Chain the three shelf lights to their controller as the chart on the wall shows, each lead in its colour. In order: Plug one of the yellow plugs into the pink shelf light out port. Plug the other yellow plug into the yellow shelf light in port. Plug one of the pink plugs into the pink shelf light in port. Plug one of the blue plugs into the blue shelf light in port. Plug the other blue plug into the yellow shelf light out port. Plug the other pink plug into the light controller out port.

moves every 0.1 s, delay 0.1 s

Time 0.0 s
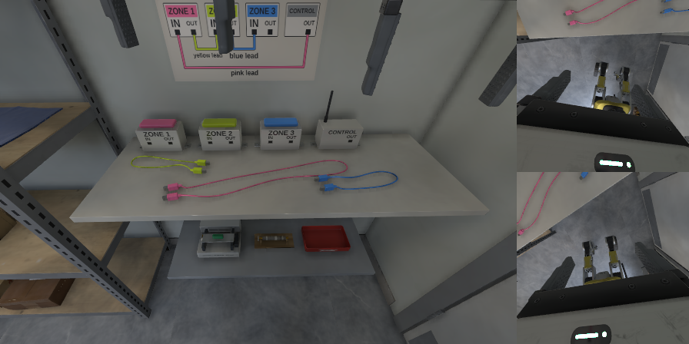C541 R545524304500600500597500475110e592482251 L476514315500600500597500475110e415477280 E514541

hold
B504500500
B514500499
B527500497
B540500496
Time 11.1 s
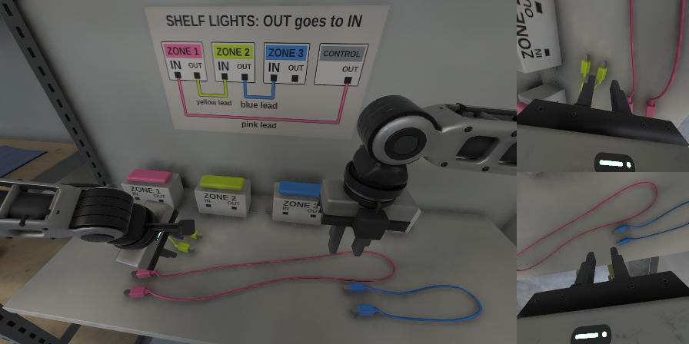C536 R535581299500600500599500488028e606530283 L453605319511591541475542413028e386525271 E497536

L500500500500500500500
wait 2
L501508503500500500491
L502515506
L502515506
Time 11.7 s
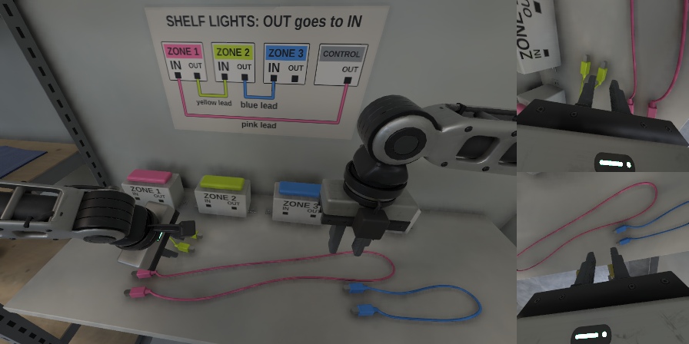C536 R535581299500600500599500488028e606530283 L453607319511591541475542413019e386526272 E497536

L501511505
L501507503
L501505502
L501503503
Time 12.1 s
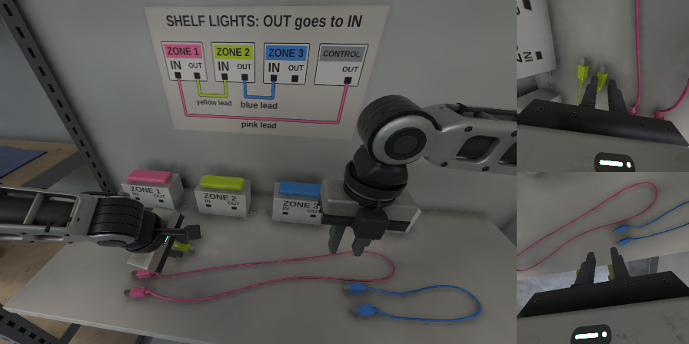C536 R535581299500600500599500488028e606530283 L454611321511590541475543413019e388529274 E497536

L502503505
L502505507
L502506507
hold
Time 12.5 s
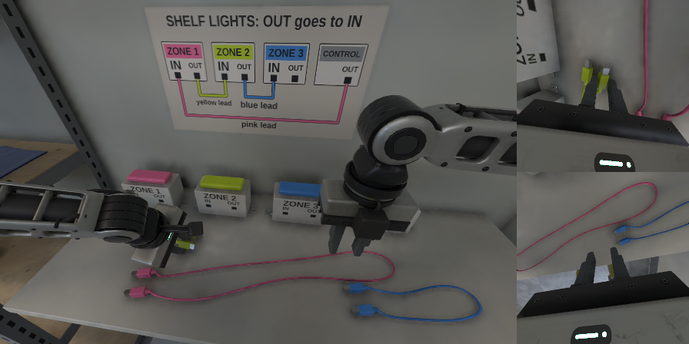C536 R535581299500600500599500488028e606530283 L454612324512590541475543413019e389529275 E497536

L501503502499500500481
hold
hold
hold
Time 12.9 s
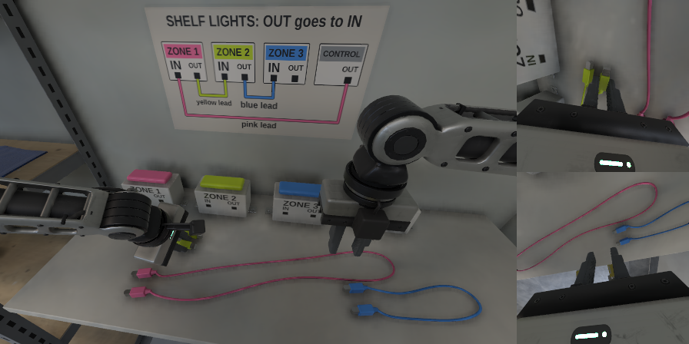C536 R535581299500600500599500488028e606530283 L455612325511591540475542413015e390529277 E497536

hold
hold
L499493500499495500500
L498483500498489500500
L495473503495479501500
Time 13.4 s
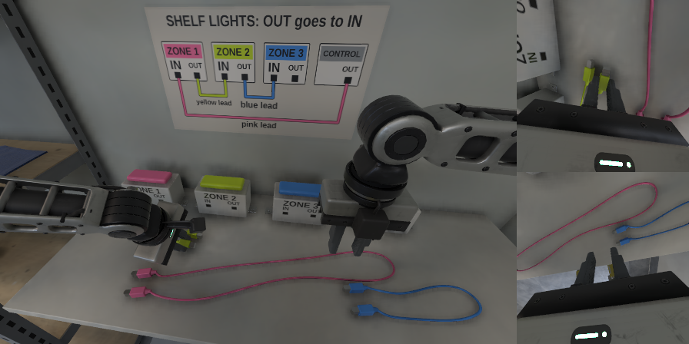C536 R535581299500600500599500488028e606530283 L455610325509591540480541411015e390529276 E497536

L490471505492469501500e512482508
L484481509490463500500e511486508
L478493511490461499500e510495508
L476500511491461498500e507500506
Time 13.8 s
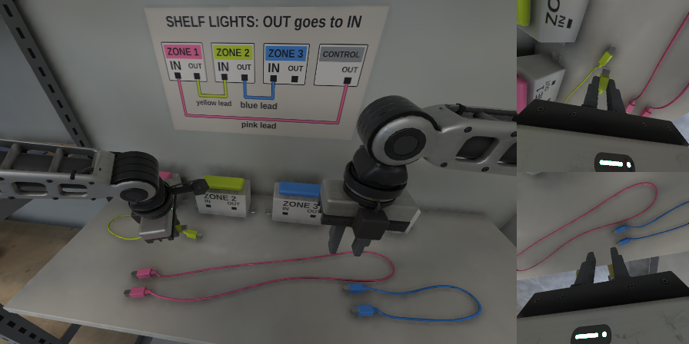C536 R535581299500600500599500488028e605530283 L449601327493595529523530407015e393523279 E497536

L476501511491461497500
L476500512492461496500
L476500512493461494500
L476501512494462493500
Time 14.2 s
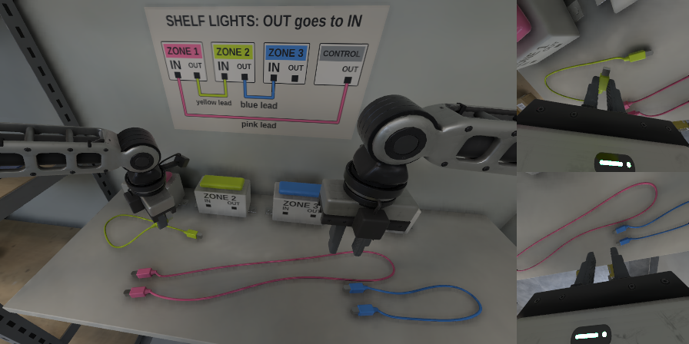C536 R535581299500600500599500488028e606530283 L439601332486599510572517433015e396524281 E497536

L477502513495463492500e498507500
L481505517497468493500e502506503
L487509522498475495500
L494510520499486497500
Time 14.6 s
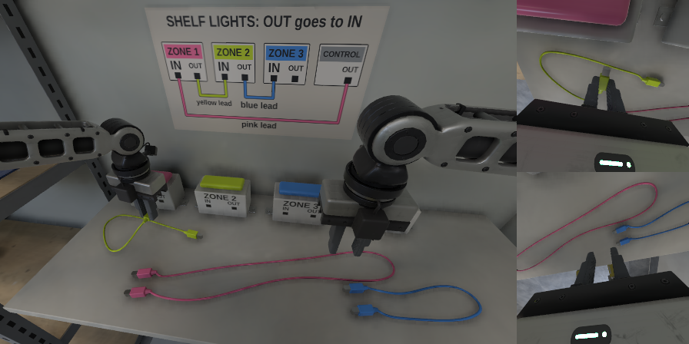C536 R535581299500600500599500488028e606530283 L430603339496600498597504477015e395527281 E497536

L499508514500495499500
L501505507
L501502502
hold
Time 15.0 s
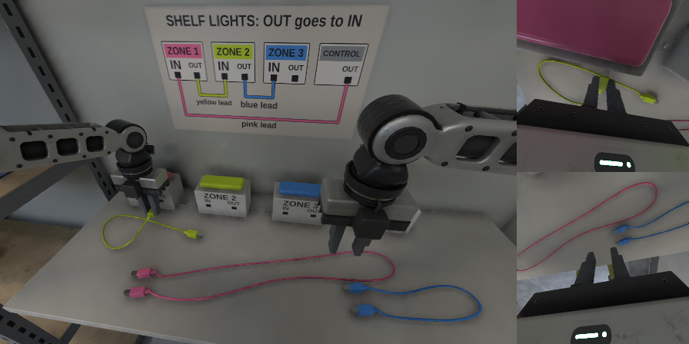C536 R535581299500600500599500488028e606530283 L429606344498600497599502486015e399530284 E497536

hold
hold
L500500505
L501500510501499499500
L501501511
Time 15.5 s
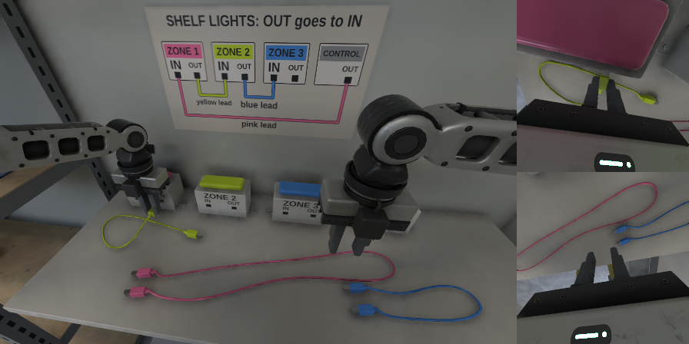C536 R535581299500600500599500488028e606530283 L429606346498600497599502485015e399530285 E497536

L501501510
L502500510
L502500511501500500500
L502500513503500500500
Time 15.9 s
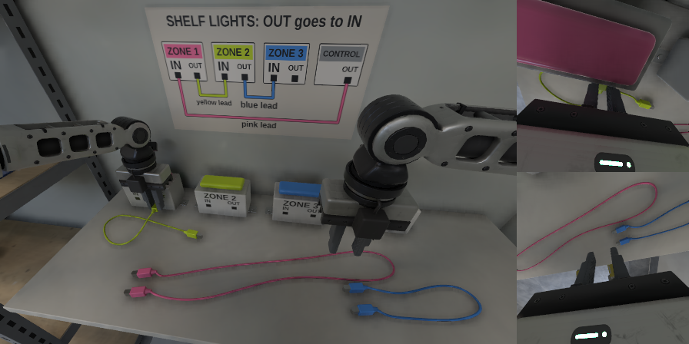C536 R535581299500600500599500488028e606530284 L430606350498600497599501486015e402532287 E497536

L501500513
L501500513504500500500
hold
hold
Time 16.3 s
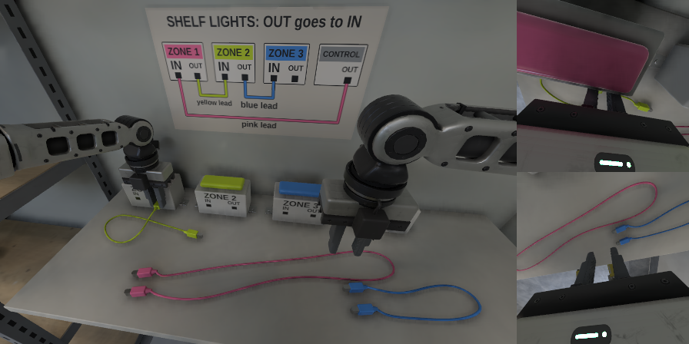C536 R535581299500600500599500488028e606530284 L430606352498600498599502486015e404533289 E497536

L502500509
L502500508
L500500504502500499500
L500500500500500499500
L500500499
L500500498
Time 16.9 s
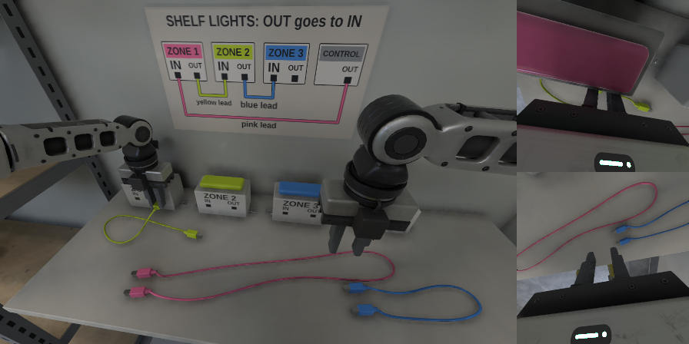C536 R535581299500600500599500488028e606530283 L430606351498600498599501486015e404533288 E497536

L500500497
hold
hold
L500500497499500500513
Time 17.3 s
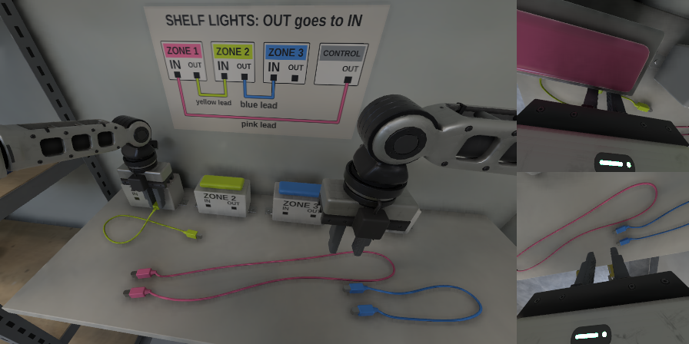C536 R535581299500600500599500488028e606530283 L430606351499600499599501486015e403532287 E497536

hold
hold
hold
hold
